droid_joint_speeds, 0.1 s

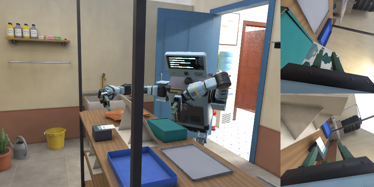R joints 121 76 -90 72 -16 56 19, 618 -462 186, 62 75 -23, 28 6 96, 66. L joints 154 11 -114 123 -139 90 31, 541 17 197, 95 1 -31, 31 0 95, 28. Torso joints 337. Base. Camera 1879 455 560, -87 -45 -18, -46 89 3

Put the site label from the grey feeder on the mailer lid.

[-0.12, -0.14, 0.00, -0.03, 0.06, -0.13, -0.10, 0.40, 0.00, 0.00, 0.00, 0.00, 0.00, -0.01, 0.00, 0.75, 0.000, 0.000, 0.000, 0.00]
